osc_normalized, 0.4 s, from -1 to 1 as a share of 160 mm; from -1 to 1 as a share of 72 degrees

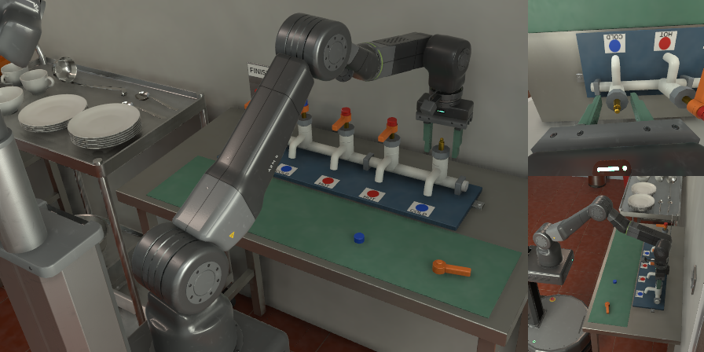R 732 -182 112, 0 0 -100, -4 100 0, 52. Base. Camera -481 -611 894, 66 51 -55, 56 -82 -9

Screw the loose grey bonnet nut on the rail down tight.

[0.005, 0.008, -0.001, 0.000, 0.000, 0.000, 0.06, 0.000, 0.000, 0.000]
